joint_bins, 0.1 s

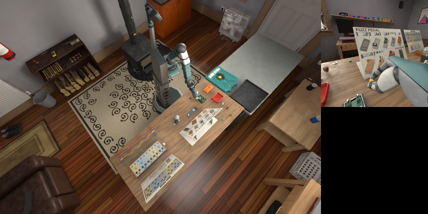R joints 87 24 133 -33 51, 124 -529 119, 49 -42 -76, -58 -81 7, 1, tips 15 36 124, 16 57 126, 7 45 64. Torso joints 640. Base. Camera -539 -1037 1551, 14 40 -90, 88 -48 -7

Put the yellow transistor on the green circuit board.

123 134 130 119 128 0 128 128 128 128 128 128 128 128 128 128 128 128 128
